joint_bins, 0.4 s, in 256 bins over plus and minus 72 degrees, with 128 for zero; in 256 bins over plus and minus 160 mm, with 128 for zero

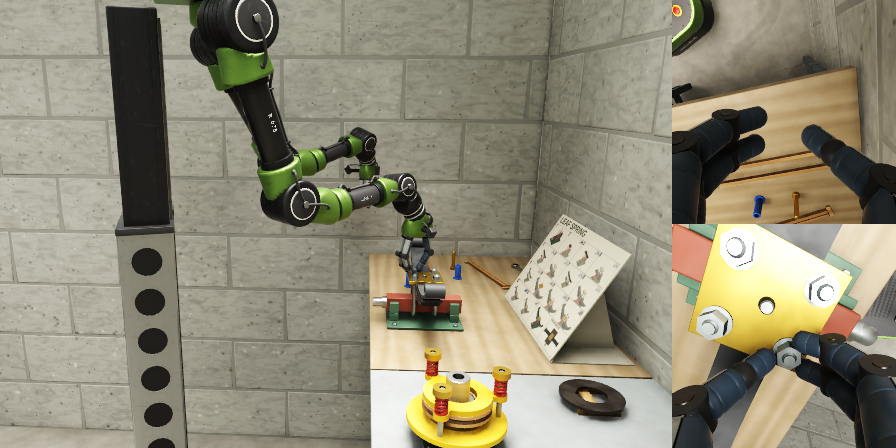R joints -24 12 83 -10 -58 -164, 565 -16 983, -3 0 -100, -98 -19 3, 13, tips 0 -15 145, 12 15 147, -12 15 147. L joints 24 24 81 -18 -71 -151, 604 482 1068, -2 -3 -100, 61 79 -3, 25, tips 0 22 146, 12 -21 146, -12 -21 146. Torso joints 830. Base. Camera -45 -1309 1435, 28 93 -23, 96 -28 1

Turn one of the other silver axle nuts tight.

128 128 128 128 128 128 2 128 137 125 128 123 126 128 123 127 128 128 128 128 128 128 51 128 128 128 128 128 128 128 128 128 128 128 128 128
